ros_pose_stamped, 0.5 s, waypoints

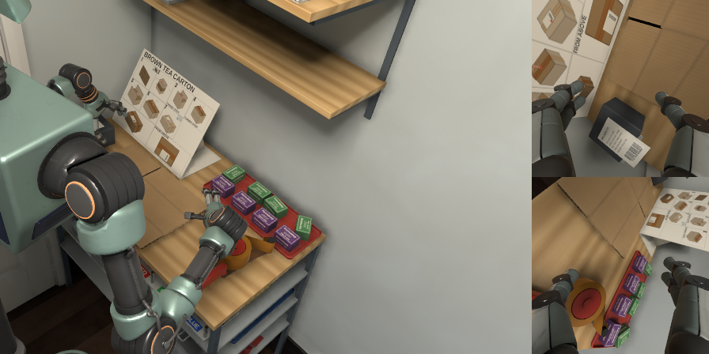R 464 -182 170, 46 58 -67, 58 37 72, 120, tips 0 -69 145, 12 68 147, -12 68 147. L 595 312 145, 40 -16 -90, -91 -17 -38, 100, tips 0 59 145, 12 -58 146, -12 -58 146. Base. Camera -311 -688 1178, 68 31 -67, 53 -83 16
right_pose: {position: {x: 0.4638, y: -0.1817, z: 0.1701}, orientation: {x: 0.398, y: 0.823, z: 0.396, w: 0.089}}
right_gripper: {position: 0.1197}
right_thumb: {thumb_x: 0.0000, thumb_y: -0.0692, thumb_z: 0.1453}
right_index: {index_x: 0.0115, index_y: 0.0675, index_z: 0.1469}
right_middle: {middle_x: -0.0115, middle_y: 0.0675, middle_z: 0.1469}
left_pose: {position: {x: 0.5954, y: 0.3121, z: 0.1450}, orientation: {x: -0.735, y: 0.640, z: -0.210, w: 0.074}}
left_gripper: {position: 0.1000}
left_thumb: {thumb_x: 0.0000, thumb_y: 0.0588, thumb_z: 0.1455}
left_index: {index_x: 0.0115, index_y: -0.0583, index_z: 0.1464}
left_middle: {middle_x: -0.0115, middle_y: -0.0583, middle_z: 0.1464}
base: {forward: 0.0000, left: 0.0000, turn_left: 0.000}

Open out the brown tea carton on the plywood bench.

right_pose: {position: {x: 0.4817, y: -0.0987, z: 0.1501}, orientation: {x: 0.528, y: 0.659, z: 0.522, w: 0.122}}
right_thumb: {thumb_x: 0.0000, thumb_y: -0.0685, thumb_z: 0.1462}
right_index: {index_x: 0.0115, index_y: 0.0686, index_z: 0.1467}
right_middle: {middle_x: -0.0115, middle_y: 0.0686, middle_z: 0.1467}
left_pose: {position: {x: 0.5932, y: 0.3523, z: 0.1200}, orientation: {x: -0.583, y: 0.766, z: -0.255, w: 0.088}}
left_gripper: {position: 0.1010}
left_thumb: {thumb_x: 0.0000, thumb_y: 0.0596, thumb_z: 0.1453}
left_index: {index_x: 0.0115, index_y: -0.0584, index_z: 0.1462}
left_middle: {middle_x: -0.0115, middle_y: -0.0584, middle_z: 0.1462}
